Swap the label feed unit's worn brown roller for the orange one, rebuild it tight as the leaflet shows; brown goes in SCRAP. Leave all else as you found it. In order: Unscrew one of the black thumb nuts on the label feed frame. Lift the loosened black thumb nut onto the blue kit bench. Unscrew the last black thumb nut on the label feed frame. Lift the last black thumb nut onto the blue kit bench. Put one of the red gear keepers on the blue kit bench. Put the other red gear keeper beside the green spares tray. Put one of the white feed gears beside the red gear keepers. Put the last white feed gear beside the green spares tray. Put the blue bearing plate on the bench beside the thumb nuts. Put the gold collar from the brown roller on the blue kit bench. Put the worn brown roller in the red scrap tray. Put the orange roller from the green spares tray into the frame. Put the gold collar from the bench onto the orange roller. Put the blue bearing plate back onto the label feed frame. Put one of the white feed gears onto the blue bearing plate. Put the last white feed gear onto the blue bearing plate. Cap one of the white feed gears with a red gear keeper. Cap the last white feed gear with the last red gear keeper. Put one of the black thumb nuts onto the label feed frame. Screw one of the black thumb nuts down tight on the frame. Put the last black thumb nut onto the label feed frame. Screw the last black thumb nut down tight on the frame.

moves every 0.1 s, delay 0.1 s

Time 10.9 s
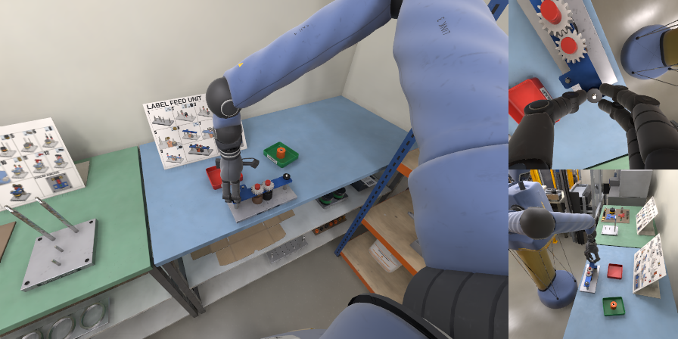C544 R485641364501600500501500400019t500478676i515520677m485520677e577501376

R498499499500451501500e497493497
R498499498500450500500
R497499498500450500500e495493498
R498499498500449500500
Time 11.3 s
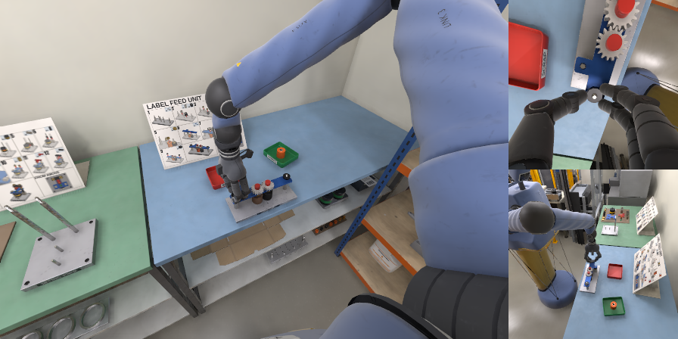C544 R484641364501600500567500425019t500479675i515520677m485520677e574498375

R498499498500449501500i500494499e497492497
R498499497500449501500
R499499497500449500500
R499499497500449500500e496493497
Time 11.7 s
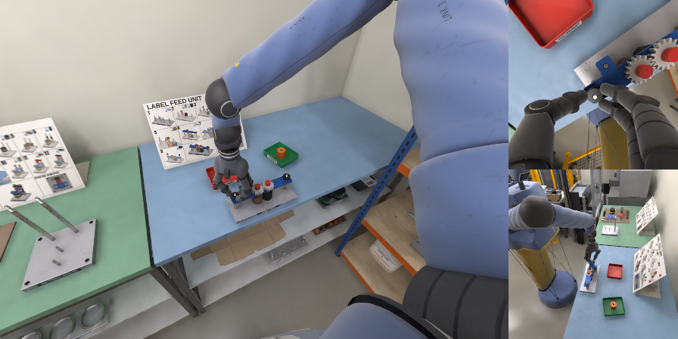C544 R484641363500600500599500490019t500479675i515521678m485520678e572494374

R499499497500449501500
R499499497500450501500e498492496
R500499497500451500500
R500499497500451500500
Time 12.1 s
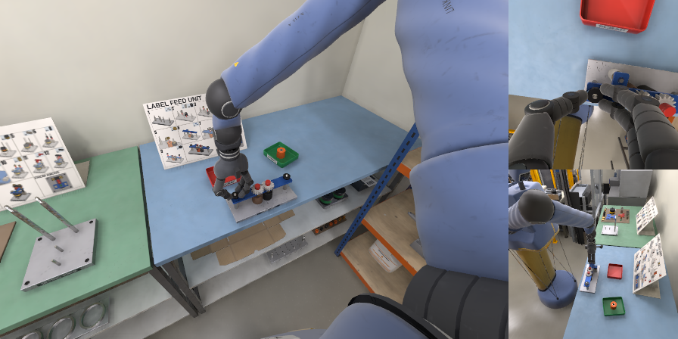C544 R484641363500600500581500559019t500479675i515521678m485521678e570490372

R500499497500458500500e498495498
R499499498500477500500
R499499498
Rt500504499i500493497m500494498
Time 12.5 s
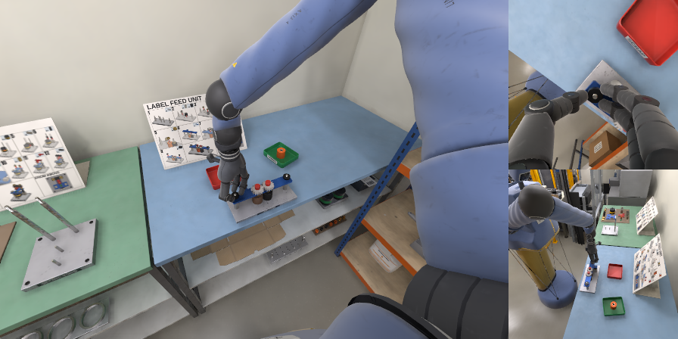C544 R484641363500600501545499589019t500479675i515521678m485521678e568487371

hold
R499499498499500500500
hold
hold
R499498498t500503499i500494498m500495499e505506502
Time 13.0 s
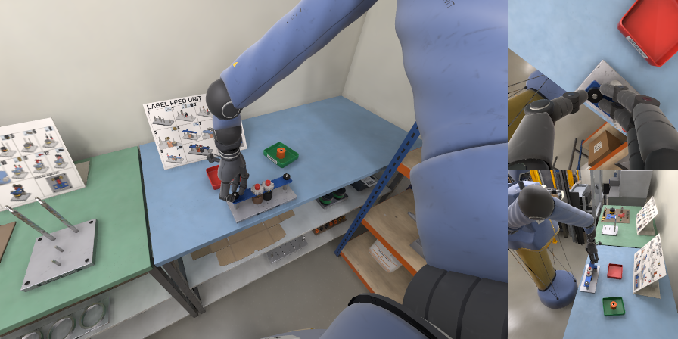C544 R484641363500600500544500590019t500479675i515521678m485520678e568487371

R499497498500504500500t500501500i500498500m500498500e511514505
R498497498501520500500t500499500i500501500m500501500e515521509
R498497498501537500500t500498500i500502500m500502500
R498498499500547500500t500496500i500504500m500502499e508513506
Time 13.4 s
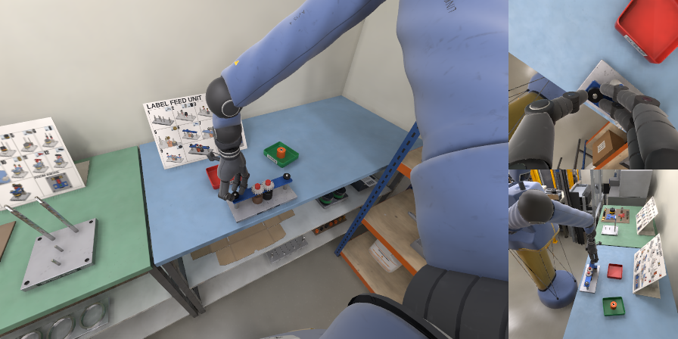C544 R484640363500600500554500584020t500479676i515521678m485522678e571491372

R499499499500549500500t500495500i500505500m500503499
R499499500500549500500
R499499500500549500500m500503500e505511503
R499499500500550500500t500498500i500502500
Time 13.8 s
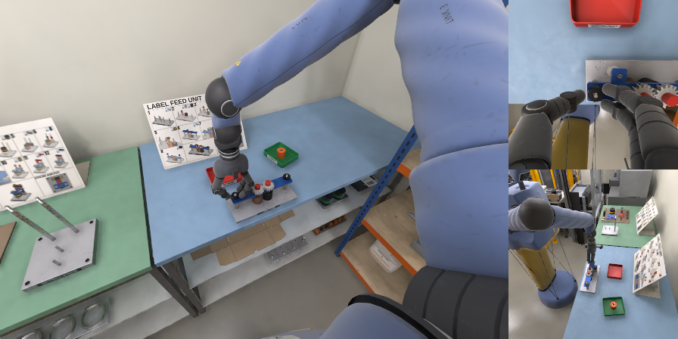C544 R484641363500600500595500531028t500474676i515525678m485525677e574496375

R500499500500550499500t500498501m500502501
R500499500500549499500t500498501e506510504
R499499500500549500500
R500499499501549500500e506509503
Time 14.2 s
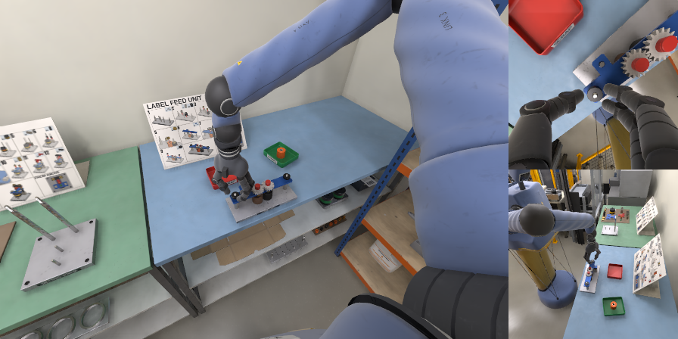C544 R484640363500600500592500460033t500472676i515527678m485527678e576499376

R501499499500549499500
R500498500500549499500e505510503
R500499500500549500500e506509502
R501499499501549500500
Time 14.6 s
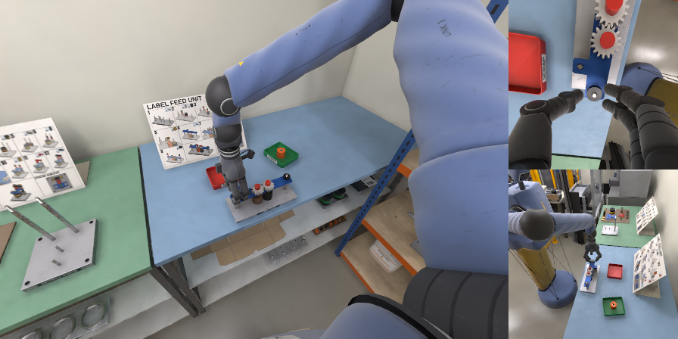C544 R484640364500600500543500410034t500471677i515527678m485527678e578503377

R501499498500549500500
R500499498500549500500e505510502
R501499499500549499500
R500499498500549499500e504508502
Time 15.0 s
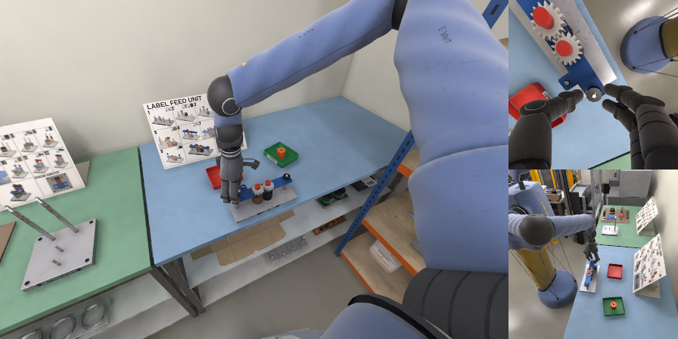C544 R485641364500600500473500404034t500471677i515527678m485527678e580506378

R500499498500549500500
R500499498500549500500e505509502
R501499497500549500500
R500498497500550500500e504507501
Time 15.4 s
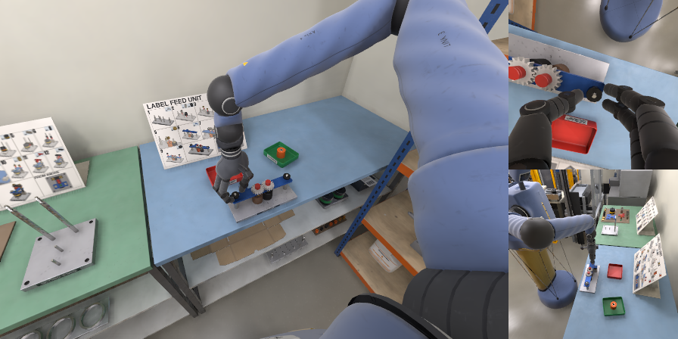C544 R485640364500600500417500445034t500471677i515527678m485527678e581509379

R499499497500549500500e503505501
R499499498500548499500e499499500
R499499498500546499500
R499499498500539500500e503503500
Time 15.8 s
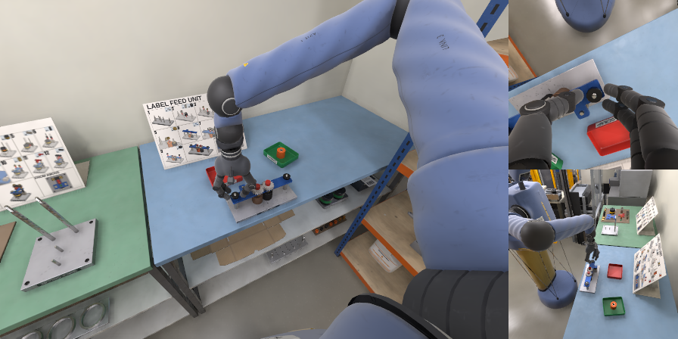C544 R485641363500600500401500513034t500471677i515527678m485527678e581510379

R500499498500522500500
hold
hold
hold
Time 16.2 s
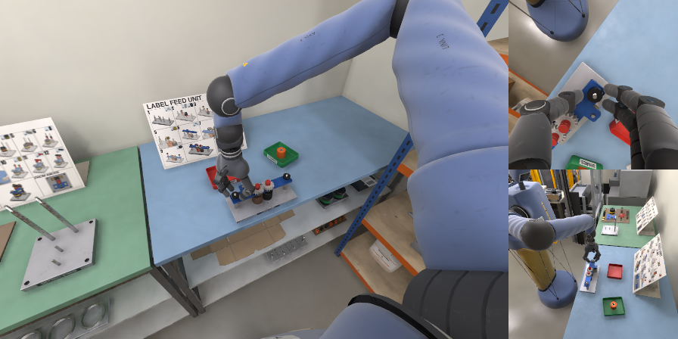C544 R485640363500600500412500547034t500471677i515527678m485527678e581510379

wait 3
Rt500505500i500496500m500495500
R499500499
Rt500505500i500496500m500495500
R499501498t500505500i500496500m500494500
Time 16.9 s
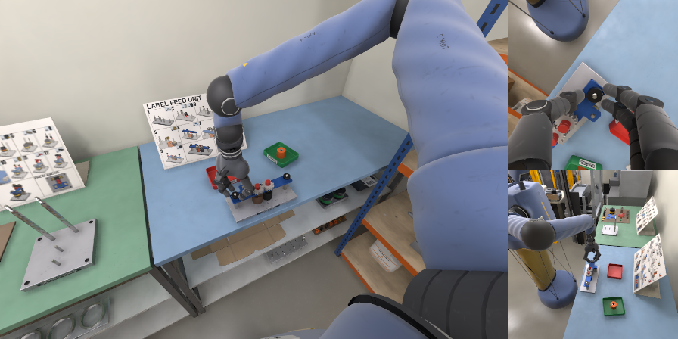C544 R485641363500600500412500547027t500475677i515525678m485524678e581510379

Ri500496500
R500500499500497500500t500501500i500496500m500499500
R500500499500480500500t500502499i500499500m500497499
R500500500500462500500t500505498i500498499m500495498
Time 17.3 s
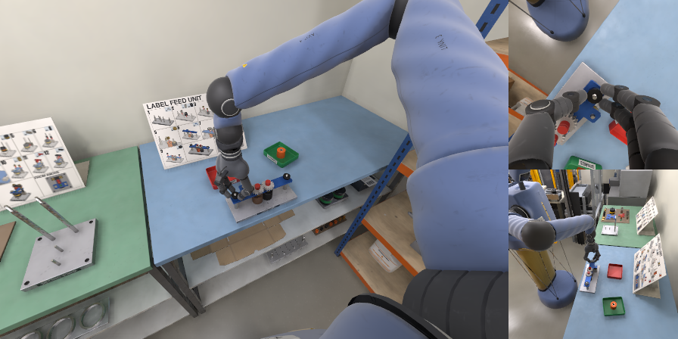C544 R485641363500600500411500545021t500478677i515521678m485522679e581511379

R499499500500453500500t500507497i500497498m500494497e500495499
R499499500500451501500t500507497i500496498
R498498500500450501500m500494498e499492497
R499498500500450500500
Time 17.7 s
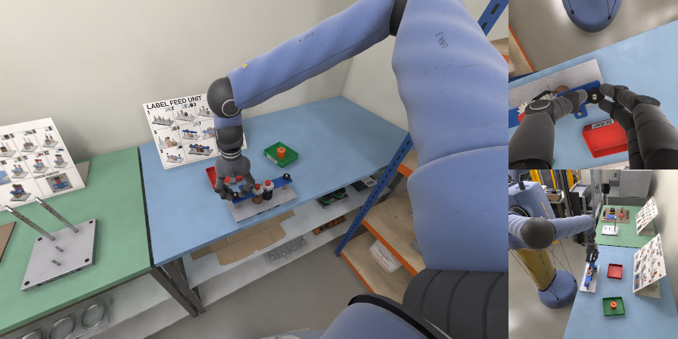C544 R485641363500600500401500485020t500478676i515520677m485520678e581509379

R498498500501451500500t500507498
R498498500500451500500e499495499
R498498499500451500500
R497498499500451500500e496492498
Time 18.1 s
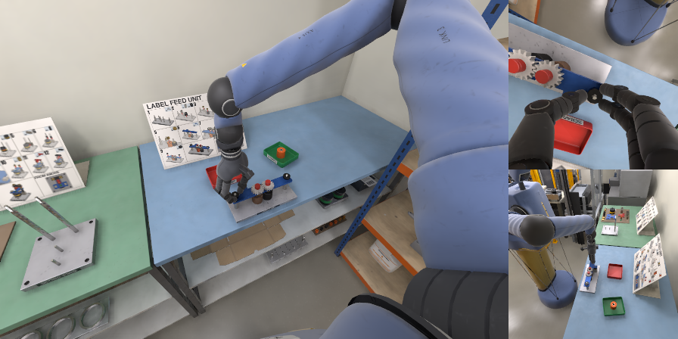C544 R485641364500600500435500424020t500478676i515520677m485520678e579506378

R497499499500451501500
R497498499500451501500e497492497
R498498498500450500500
R497498498500450500500
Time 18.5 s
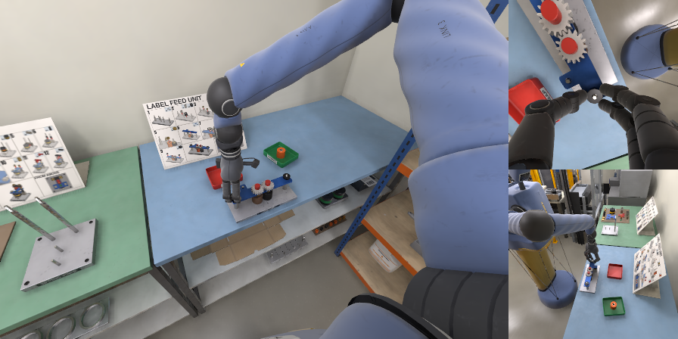C544 R485641364500600500501500400019t500478676i515520677m485520678e577502377

R497499498500451500500e497494498
R497499498500451501500
R498498497500451501500e497492497
R498498497500451501500
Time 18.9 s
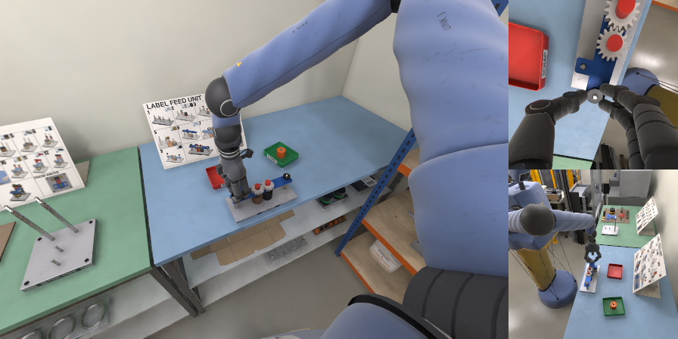C544 R484641364500600500567500425019t500479676i515521677m485520678e575499376

R498499497500451500500
R498499497500451500500e496493497
R499499496500451500500
R499499496500450500500e497492497
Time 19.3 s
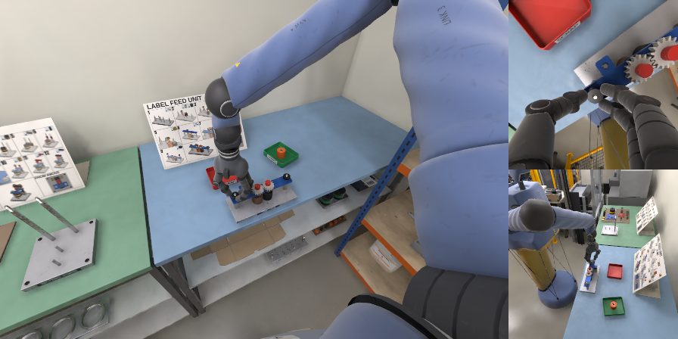C544 R484641363500600500599500487019t500479676i515521677m485521678e573495374

R500499497500450500500e497492497
R500499497500451500500
R500499497500451500500e498493497
R500499497499451500500
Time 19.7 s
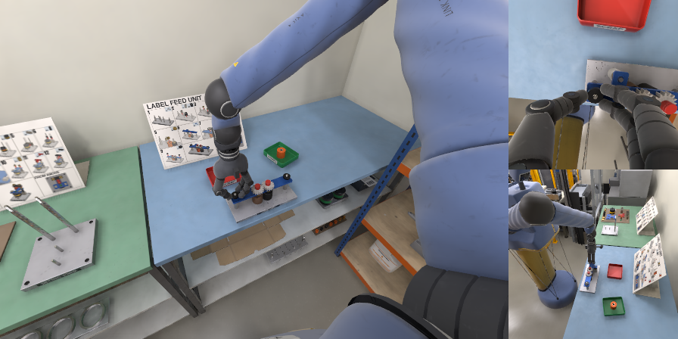C544 R484641363500600501583499556019t500479676i515521677m485521678e570491373

R500498498500463500500
R500499498500482500500
hold
Rt500503499i500498500m500495499
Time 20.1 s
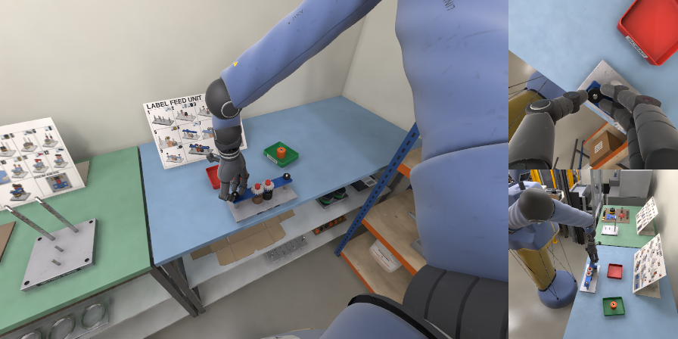C544 R484641362500600500545499589019t500480676i515521677m485521678e569488372

Rt500504499i500497500
Rt500503499
hold
Rt500504499m500494498
Rt500505498i500496499m500493498
Rt500506498
hold
R499498499t500503499i500498499m500497499
Rt500499500i500501500m500501500e507508504
R499497499500512500500t500498500i500502500m500502500e514519508
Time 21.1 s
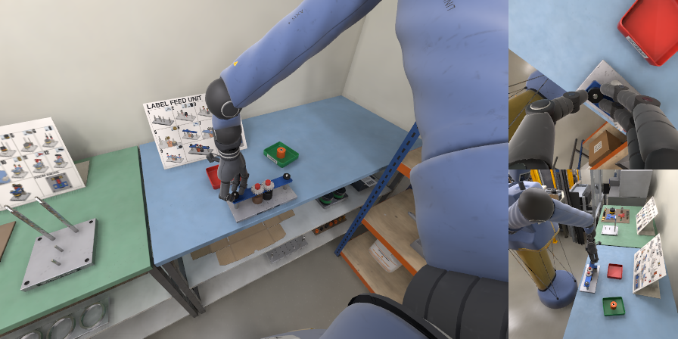C544 R484641363500600500545500589020t500479676i515522678m485521678e569488371

R499497499500531500500t500497500i500503500m500503500
R499498499500543500500t500496500i500504500m500504500
R498498499500547500500t500494500i500505500m500505500
R498498500500549500500i500503500e505509503
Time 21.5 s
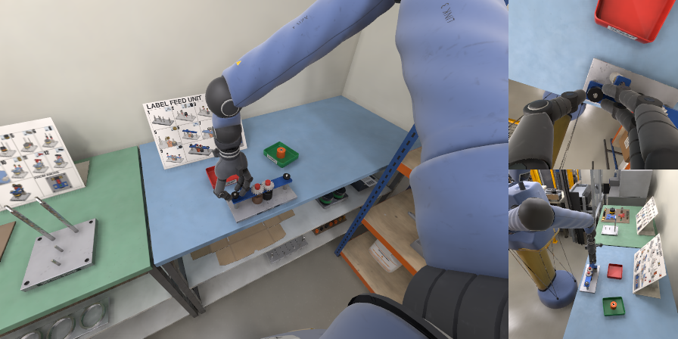C544 R484640363500600500580500561027t500476676i515525678m485525679e574495374

R498499500500550499500m500502499
R499499500501549499500t500498500
R500499500501549500500e506510503
R500499500500549500500
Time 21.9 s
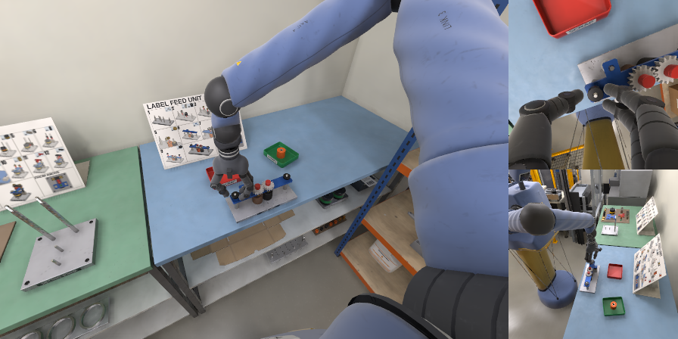C544 R484640363500600500600500493034t500471676i515527678m485528678e575499376

R500499500500549500500
R500499500500549499500e504510503
R500499500500549500500
R500499500501549500500e506508502
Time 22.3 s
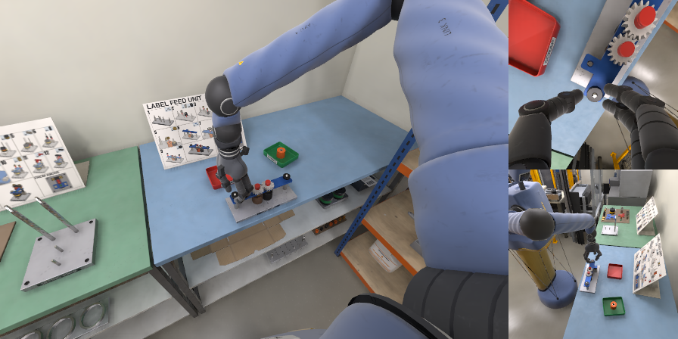C544 R484640364500600500571500429035t500471676i515527678m485528678e577502377

R501499499501549499500
R500499499500549499500
R500499499500549500500e507511503
R501499499500549500500
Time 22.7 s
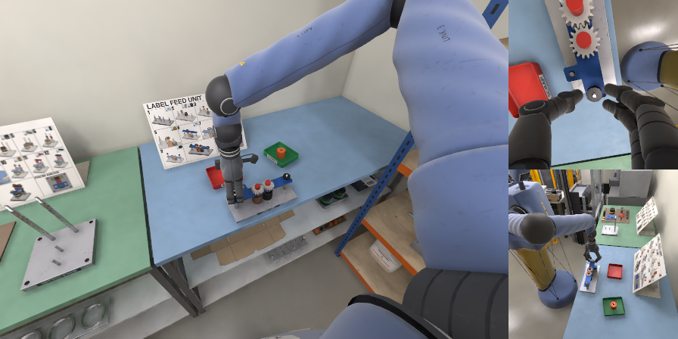C544 R485640364500600500507500400035t500471676i515527678m485528678e579506378

R500498498500549500500e506509502
R500499497500550500500
R501499498500550500500e505508501
R501499498500549499500
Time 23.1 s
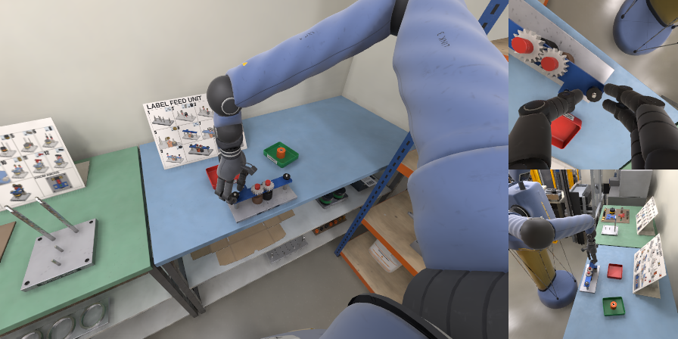C544 R485640364500600500439500420035t500471676i515527678m485528678e581509379

R500499498500548500500e504507501
R499499497500548500500e502503500
R500499497500547500500e500499499
R499499497500546500500
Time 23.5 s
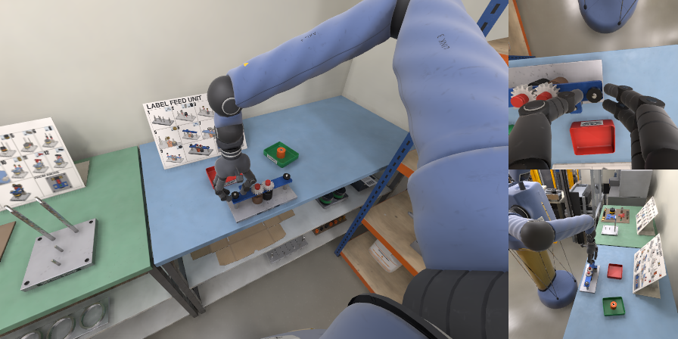C544 R485640363500600500402500479035t500471676i515527678m485528678e582510379

R499499498500547500500e505508502
R500499498500546500500
R500499498500531500500
R499499498
